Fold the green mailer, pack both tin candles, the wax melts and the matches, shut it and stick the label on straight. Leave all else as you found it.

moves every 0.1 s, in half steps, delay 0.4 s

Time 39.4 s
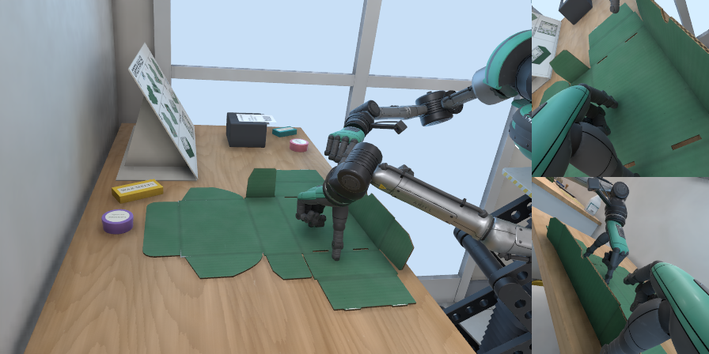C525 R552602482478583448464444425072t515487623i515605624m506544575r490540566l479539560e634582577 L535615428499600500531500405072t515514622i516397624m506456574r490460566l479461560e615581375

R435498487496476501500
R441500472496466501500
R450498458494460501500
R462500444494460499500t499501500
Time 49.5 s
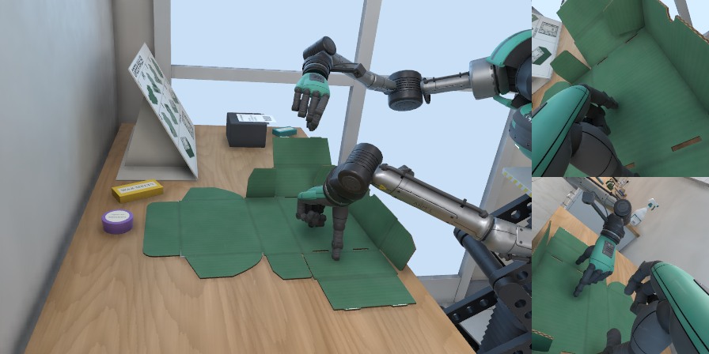C525 R529575477485594469496468405031t516515607i516578607m506544574r490540566l479539560e601564554 L535615428499600501532501405072t515515622i515398625m506456574r490460566l479461560e615581375

hold
L501542494t496493501
hold
Lt497493501
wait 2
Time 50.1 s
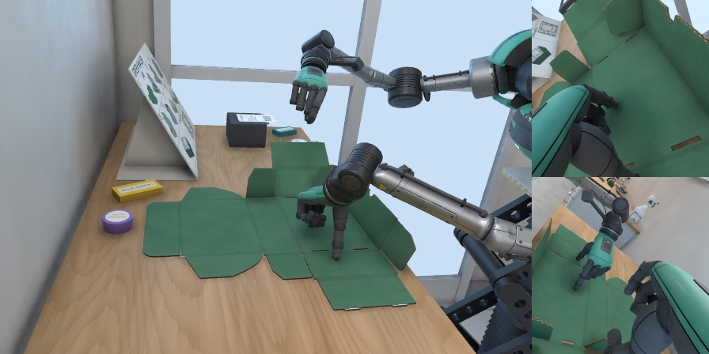C525 R528573481485594470496469405031t516515607i516578607m506544574r490540566l479539560e601563555 L535615428499600500531501405072t515514622i515397625m506456574r490460566l479461560e615581375

hold
Lt497492502
hold
hold
hold
Lt497492501
Lt497493501
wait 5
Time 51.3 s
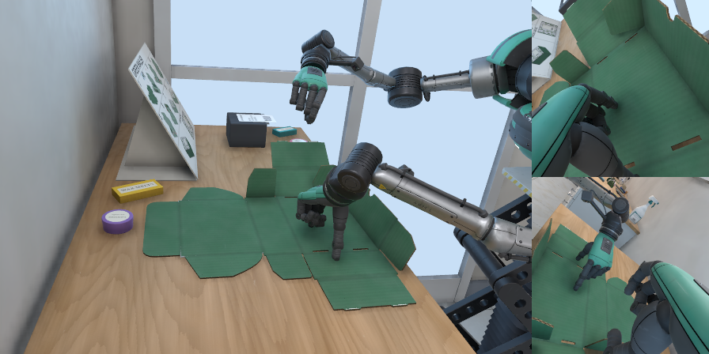C525 R528573481485594470496469405031t516515607i516578607m506544574r490540566l479539560e601563555 L535615428499600500531501405072t515514622i515397625m506456574r490460566l479461560e615581375

hold
hold
hold
hold
hold
hold
hold
hold
hold
hold
hold
hold
Lt498493501
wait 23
Rt501499502i500502504m500500502
Rt502494510i500510513m499503518r500498507l501499503
Rt501485516i502520517m498522541r499505533l502497519
Rt498477513i503522511m498544545r497534553l498517543
Rt499480506i505515504m499553532r498566545l493551543
Rm500542511r498562522l492563523
Rt499495499i502502500m500523501r499531503l494546501
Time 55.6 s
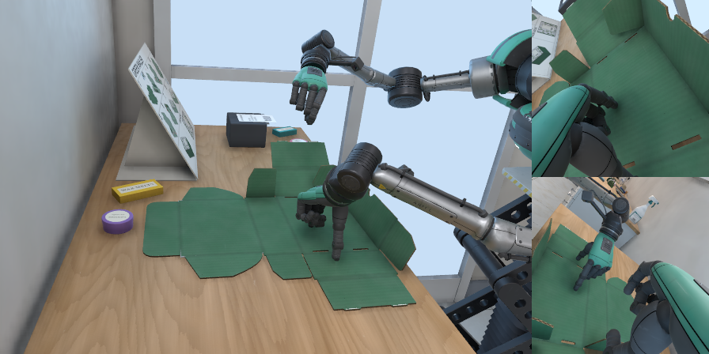C525 R528573481485594470496469405034t517513610i516582613m506543579r490539567l479539560e601563555 L535615428499600500531500405072t515514621i515397624m506456574r490460566l479461560e615581375

Rm500510499r500512498l499521494
Rl500509496 Li501512503
hold
R496508491507498497500 L501522494499500498500
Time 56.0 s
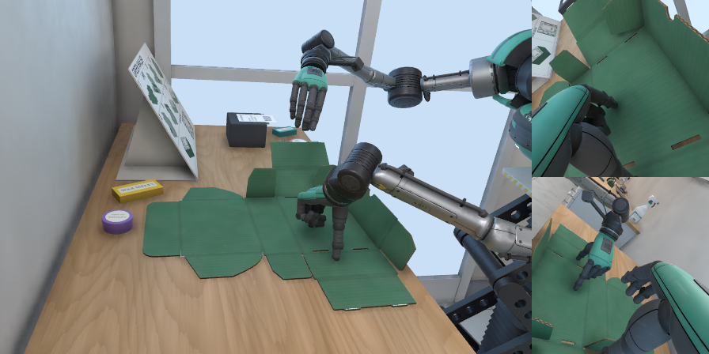C525 R528573481485594470496469405096t516490623i520605624m504596626r488595623l473581610e601563555 L535615428499600500531500405072t515514621i515397624m506456574r490460566l479461560e615581375

R499512479516496493500 L502488490499496498500
R501516467523494489500 L502450482500496498500
R508514465525492487500 L507420471502496500500t500500501
R514514466525492489500 L520410466507494504500t502503501i500492498
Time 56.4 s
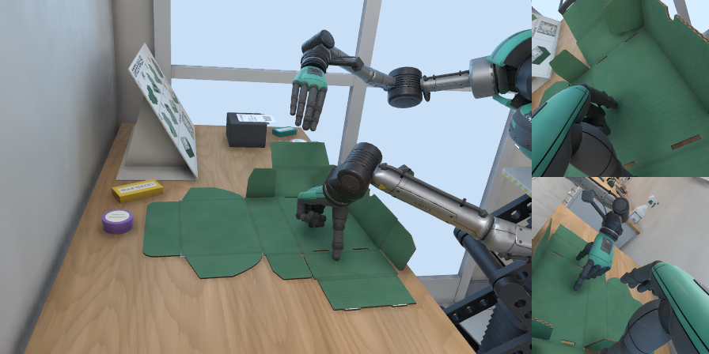C525 R528573481485594470496469405096t515488623i521604625m504606625r488606622l472603603e601563555 L535615428499600500531500405072t515514621i515397624m506456574r490460566l479461560e615581375

R514516464525494491500 L538420470515490508500t502504501i499487497
R511524460520494492500 L551432475522486511500i499488497
R511528453516496491500e485484458 L558442479525484514500
R511536451512496494500 L562448481529482515500i500498499
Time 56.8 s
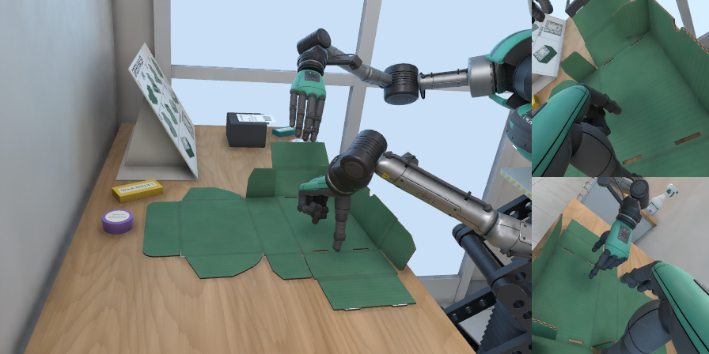C525 R528576476492598483498482402096t515488623i521604625m504606625r488607621l472604603e597559549 L535606425500600500534500406061t513508623i516408627m506456574r490460566l479461560e615579372

R512540449509498498500 L565448484531480515500
R511550453 L564458490531480517500
R509556459 L562476498531482517500
R507566471 L558502507531482515500
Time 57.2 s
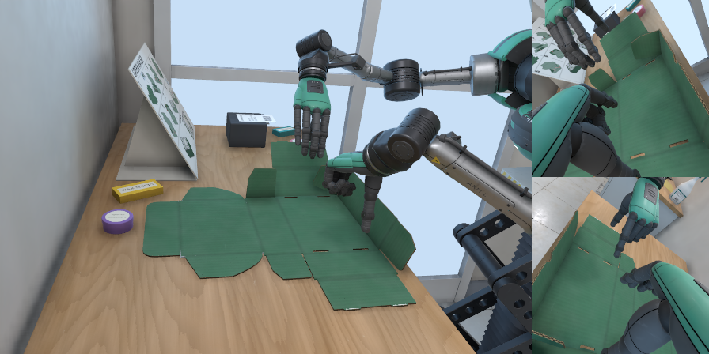C525 R531581468499600497502497400096t515488623i521604625m504606625r488607621l472604603e593555540 L544591420491599513541515410071t515512623i515395624m506456574r490460566l479461560e627578361

R504568482 L554524517531482515500
R504568493 L547542519527482515500
R502564499 L539556517522484513500
R502560500 L528574513514488509500
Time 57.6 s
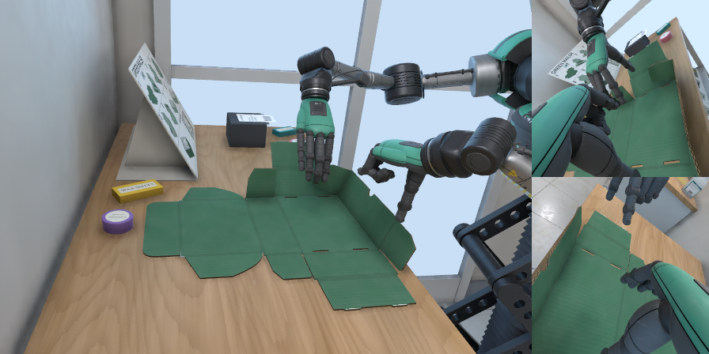C525 R533590459500600501503501400096t515488623i521604625m504606625r488607621l472604603e593558533 L556582419476592531549539422069t515512623i516399625m506456574r490460566l479461560e648579353

R500556500 L515596508509494504500
R500542502 L505586503
R500522502 L500548500
L500512500
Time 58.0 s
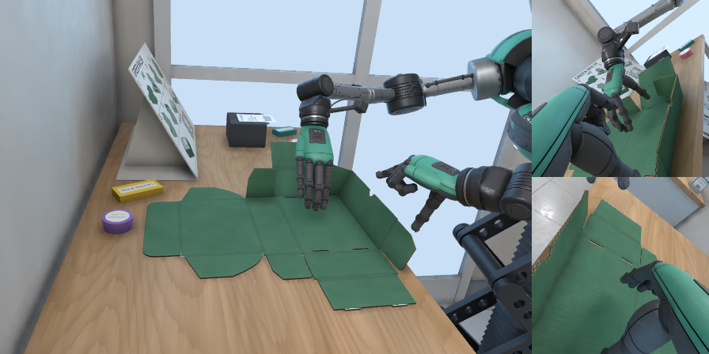C525 R534603456500600501503501400096t515488623i521604625m504606625r488607621l472604603e594564532 L566589423462581544552558438069t515512623i516399625m506456574r490460566l479461560e670590361

hold
R500500500
hold
hold
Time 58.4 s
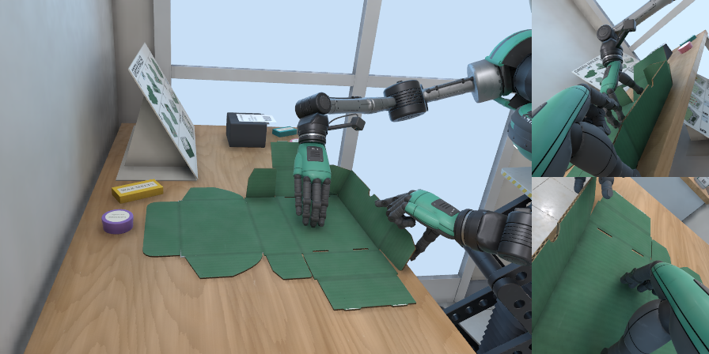C525 R534612456500600501503501400096t515488623i521604625m504606625r488607621l472604603e595567531 L568604424459579546552562442069t515512623i516399625m506456574r490460566l479461560e678595369

hold
hold
hold
hold
R502502500
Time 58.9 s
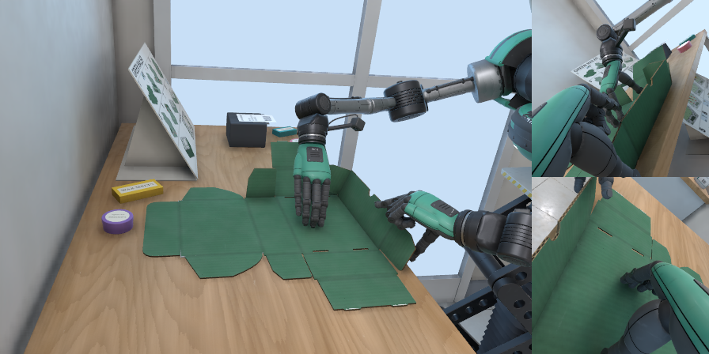C525 R534612456500600501503501400096t515488623i521604625m504606625r488607621l472604603e596567531 L568604424459579546553561441069t515512623i516399625m506456574r490460566l479461560e678595368

R504508501
R506514501500498500500
R504522501
R504528501
R502530500
R502532500m502500502
hold
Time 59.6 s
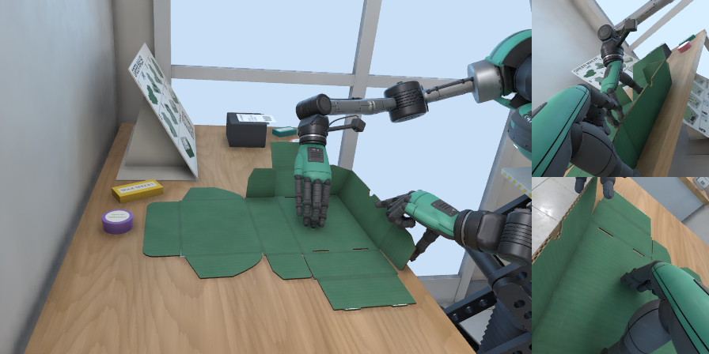C525 R534613456499600499503499400096t515488623i521604625m503606624r488607621l472604603e596568531 L568604424459579546553561441069t515512623i516399625m506456574r490460566l479461560e678595368

Ri501502499
L496502499500500500500
Rm502501503
R504534501
R504536501t500502501i500504499m502502503
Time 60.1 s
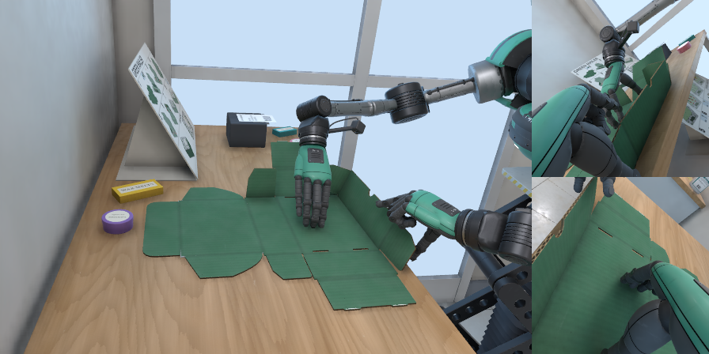C525 R534613456499600497503497400096t515487622i521604625m504606624r488607621l472604603e596569532 L568604424459579546552562441069t515512623i516399625m506456574r490460566l479461560e678595368

R504538501 L491500496
R504540501t500503500 L475494484
Ri500502499 L460490476500504500500
Rm502503502 L448486478502512500500
Rt501505501 L441484488504524501500
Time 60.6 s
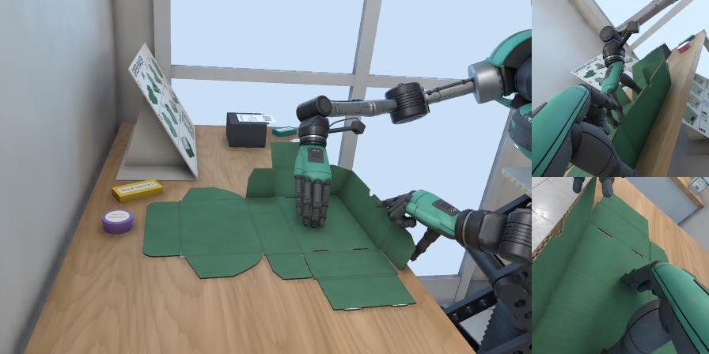C525 R534613456498600496503496400096t515487622i521602625m504605625r488607621l472604603e596569532 L568604424459579546552562441069t515512623i516399625m506456574r490460566l479461560e678595369

Ri500503499 L438482502503534503500
Rt501506502 L441484517505538503500
Rt500505501m501503501 L445486532505540503500
L454490547505538503500
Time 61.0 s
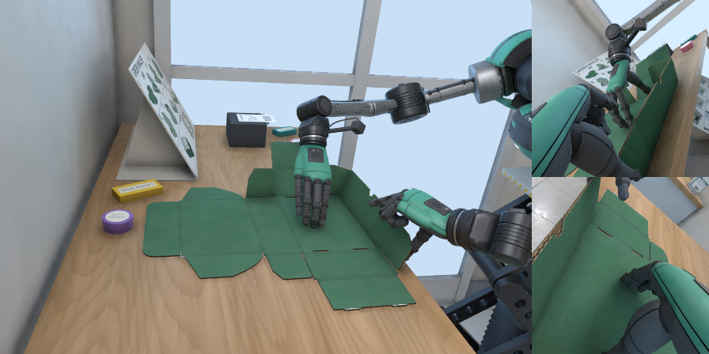C525 R534613456498600496503496400096t515486622i521604625m504606625r488607621l472604603e596569532 L564602422460579547551562440069t515512623i516399625m506456574r490460566l479461560e671595367

L467492556505532503500t498499500
L480498559506524501500t498498500
L495502558508514502500
L506506555508510502500
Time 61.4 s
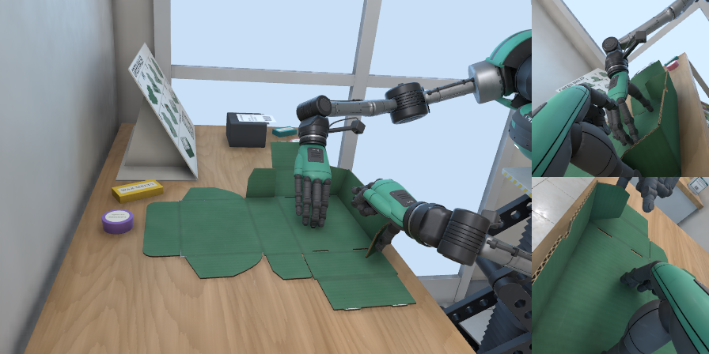C525 R534613456498600496503496400096t516487622i521605625m505606626r488607621l472604603e596569532 L552598425472576559532565431071t516513623i516399625m506456574r490460566l479461560e650596368

L516510547508508502500t499497501
Rm500502502 L520512537508506500500
L522514528506504499500
Rt499504501 L518512519t501499500
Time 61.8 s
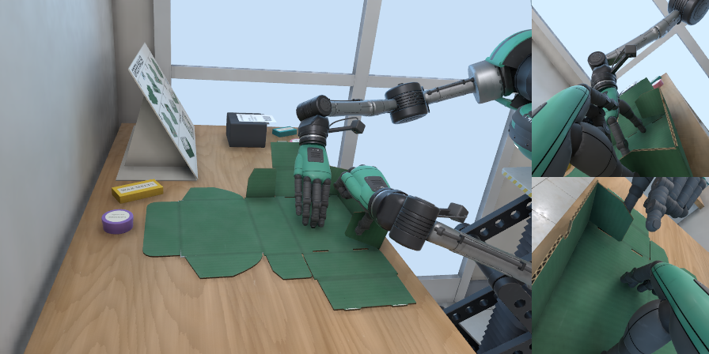C525 R534613457498600496503496400096t516488622i521605625m505607625r488607621l472604603e596569532 L549597437482573566519568429071t515513622i516399625m506456574r490460566l479461560e637597374

Rm500502501 L508508508502502500500t502499500
Lt502499500
hold
Lt502497501
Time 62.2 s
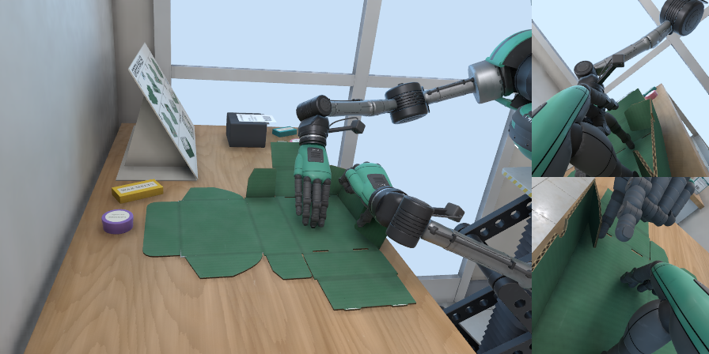C525 R534613457498600496503496400096t515488622i521605625m504607625r488607621l472604603e596569532 L553599446485570570515571432069t513511623i516399625m506456574r490460566l479461560e639600378

Lt502497501
hold
L493504496t502499500
L491506496
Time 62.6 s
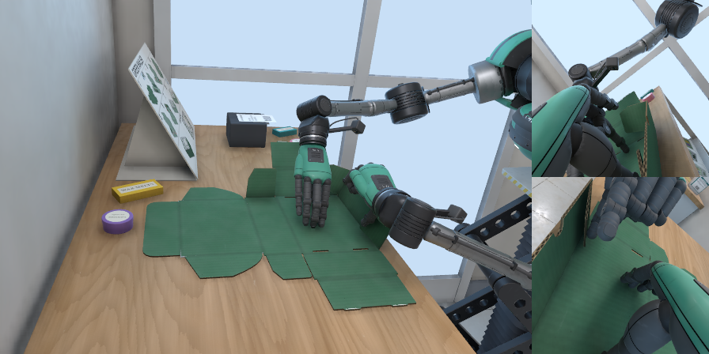C525 R534613456498600496503496400096t515487622i521605625m504606625r488607621l472604603e596569532 L555599447485569570514572432068t514511623i516399625m506456574r490460566l479461560e641600378

L491506496
Lt501499500
hold
hold
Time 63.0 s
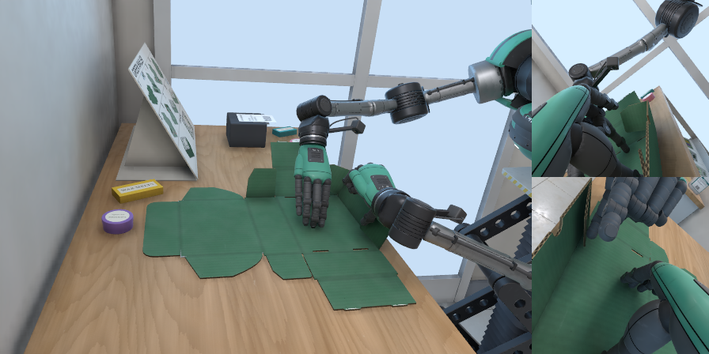C525 R534613456498600496503496400096t515488622i521605625m504606625r488607621l472604603e596569532 L555599447485569570514572432065t516508623i516399625m506456574r490460566l479461560e640600378

Rm501502502
L491500494t499490502i499503500
L478492480499496498500t499487500i499508500
L467486464495494497500t499485494i500510500e484482480
L466488445492490498500t499488488i500506499e486478472
L472492434490488498500t500489484i500508491
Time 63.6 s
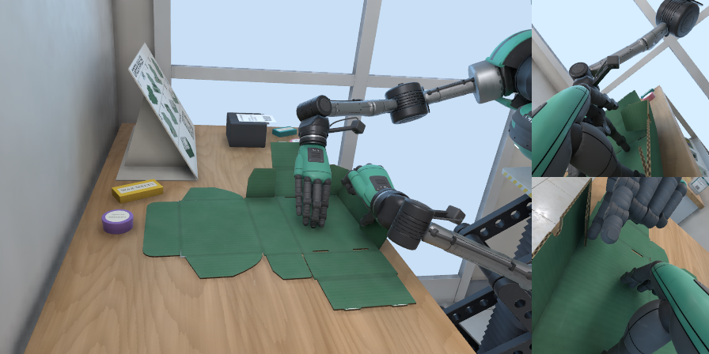C525 R534613456498600496503496400096t515488622i521605625m504606625r488607621l472604603e596569532 L554600447485569570514572432065t516508623i516399625m506456574r490460566l479461560e640600378

L488498429493486496500t500496491i500510484
Rm501502501 L502504431493480496500t500498496i501509488
L517512434495472497500t501493497i501505503m500500499r500500499l500500499
L520516439493466496500t501499498i500500499m499500500r499500500l500500499
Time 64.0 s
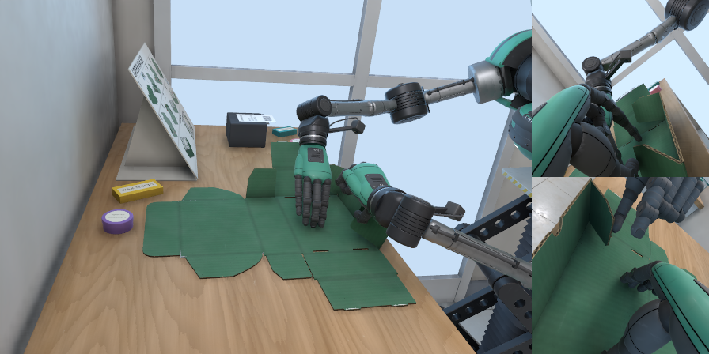C525 R534613456498600496503496400096t515488622i521605625m504606625r488607621l472604603e596569532 L550597441483572567517570430043t515491619i515410626m506456574r490460566l479461560e638597375

L499518440484468496500t500498500i500503497m500500499r500500499
Rt499505501 L475518441474474496500t500503500i500497495m500500501r500500501l500500501
L461520438470478495500t500501499i500499495
R504542499 L457522439470478495500t500498499i500501500m500501500r500499500l501500500
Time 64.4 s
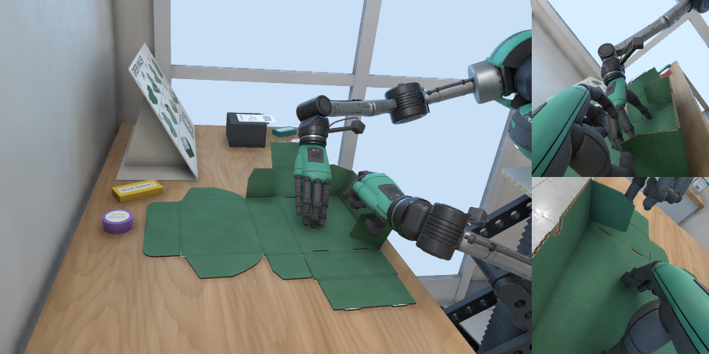C525 R534613456498600496503496400096t515488622i521605625m504606625r488607621l472604603e596569532 L550597427475576561528565430031t515484609i516420614m506456574r490460566l479461560e645595368

Rm501502502 L451524444471480493500t500501499i500499499m500501500r500499500l501500500
L443526452472482489500t500501500i500500498m500501500r499500500
L424530466471484485500m500499500r500501500
L406534478471486483500m500499500
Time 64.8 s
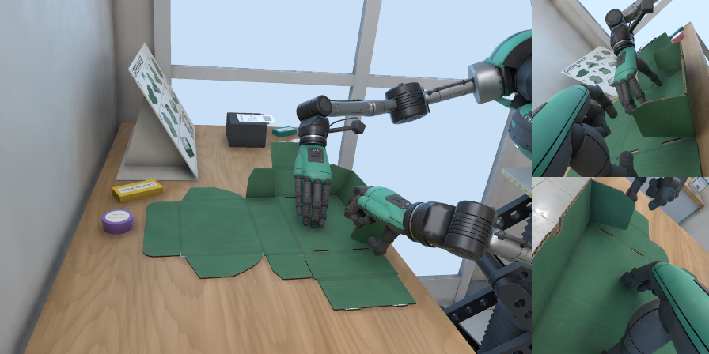C525 R534613456498600497503497400096t515488622i521605625m504607625r488607621l472604603e596569532 L547601413466585540545552427030t516484607i516421610m506456574r490460566l479461560e652591362

L396536486472488481500i500501499
L401540491474488480500
Rt500504501 L417546495477492482500
L438546500483494486500
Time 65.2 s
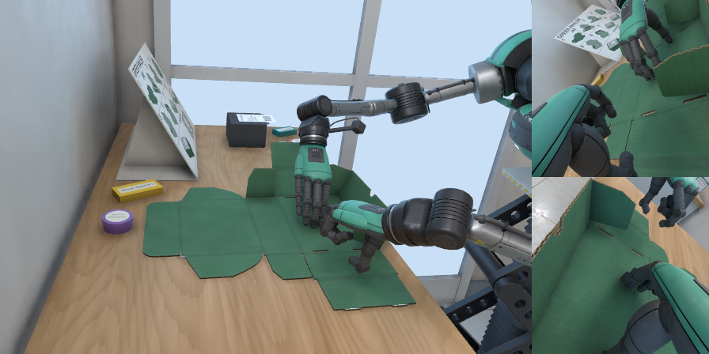C525 R534613457498600497503497400096t515488622i521605625m504607625r488607621l472604603e596569532 L535606403470594518557533425030t516484607i516421608m506457574r490460566l479461560e643585359

L467532501
L485514501
Rt500505501
hold
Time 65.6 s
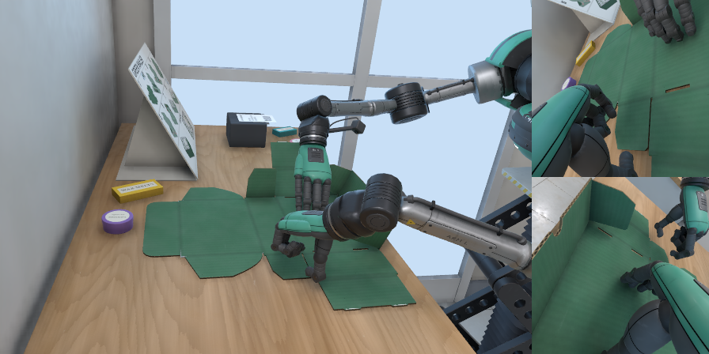C525 R534613456498600496503497400096t515488622i521605625m504607625r488607621l472604603e596569532 L518614400482598500566512425030t516485607i516422608m506456574r490460566l479461560e623582367

hold
hold
L496506499
hold
Rt500504501m501501502 L495506497
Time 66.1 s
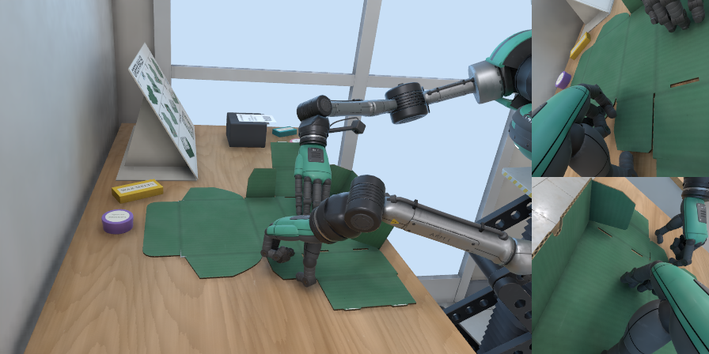C525 R534613457498600496503497400096t515488622i521605625m504607625r488607621l472604603e596569532 L516616401484599497566509426030t516485607i516422608m506456574r490460566l479461560e619581371

L495506497
hold
hold
hold
Rt500505501
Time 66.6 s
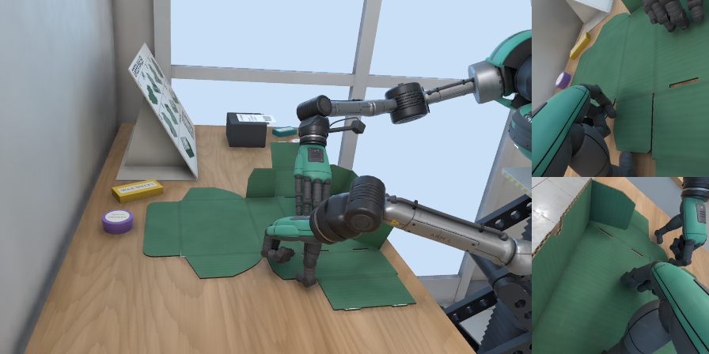C525 R534613457498600496503496400096t515488622i521605625m504607625r488607621l472604603e596569532 L516617401484599497566509426030t516485607i516422608m506456574r490460566l479461560e619581371

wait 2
L494506499
L494512499
Rm501501501 L495518497
L494518499
Rt500504501 L495514503
L494512507
Rm502501502 L493506496
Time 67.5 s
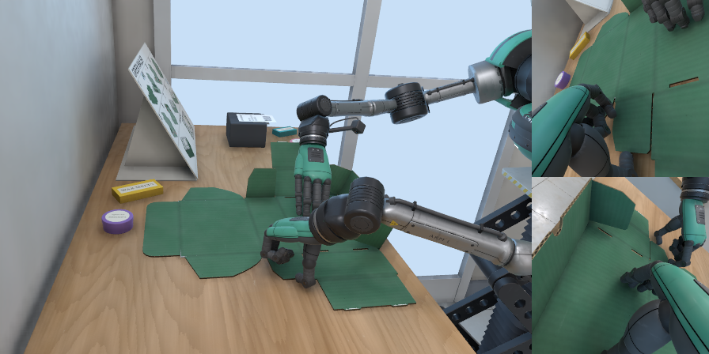C525 R534613457498600496503496400096t515488622i521605625m504607625r488607621l472604603e596569532 L516618401484599497566509426030t516484607i516422608m506456574r490460566l479461560e619581371

Rm502501502
hold
Rt500505501
hold
